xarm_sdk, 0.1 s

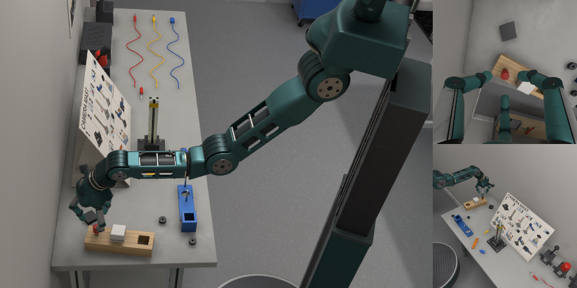R 579 232 118, 0 -1 -100, -96 -27 0, 54, tips 0 -35 152, 30 18 152, -30 18 152. Base. Camera 74 1103 1360, 15 -72 -68, -94 -31 12
arm.set_servo_cartesian([579.4, 232.0, 118.0, -179.9, -0.4, -74.4])
arm.set_gripper_position(309)
arm.move_thumb(0.0, -35.2, 152.4)
arm.move_index(30.4, 17.5, 152.5)
arm.move_middle(-30.5, 17.6, 152.4)
base.move(0.0, 0.0, 0.0)

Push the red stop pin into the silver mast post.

arm.set_servo_cartesian([578.6, 231.7, 113.9, -179.8, -0.2, -74.6])
arm.set_gripper_position(311)
arm.move_thumb(0.0, -35.3, 152.3)
arm.move_index(30.9, 17.3, 152.5)
arm.move_middle(-30.5, 17.9, 152.4)
